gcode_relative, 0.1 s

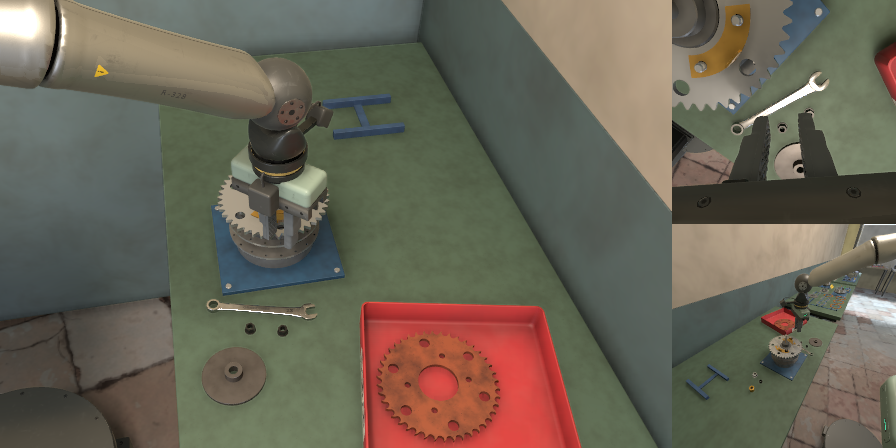R 569 -93 143, 0 0 -100, 75 -66 0, 22. Camera 487 -669 777, 18 66 -73, 97 -22 4

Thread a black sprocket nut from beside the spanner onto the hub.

G91 G1 X-1.6 Y-13.6 Z-12.3 A0.0 B0.0 C9.8 S22.3
